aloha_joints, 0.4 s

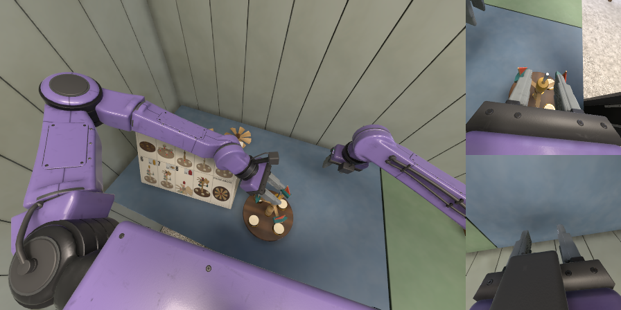R joints 76 59 98 111 -82 -97 -92, 525 -240 172, 26 -3 -96, 10 100 0, 49. L joints 107 40 60 129 104 22 -30, 342 -51 214, -6 -76 -65, -100 7 1, 41. Torso joints 826. Base. Head 17 56. Camera 119 21 710, 53 16 -83, 29 -96 0
[1.871, 0.699, 1.051, 2.253, 1.807, 0.386, -0.525, 0.43, 1.324, 1.028, 1.717, 1.940, -1.424, -1.694, -1.605, 0.52, 0.826, 0.000, 0.000, 0.000, 0.296, 0.977]

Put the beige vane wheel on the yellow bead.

[2.289, 0.702, 0.983, 2.312, 1.754, 0.681, -0.152, 0.47, 1.325, 1.025, 1.716, 1.937, -1.424, -1.695, -1.605, 0.52, 0.826, 0.000, 0.000, 0.000, 0.297, 0.977]
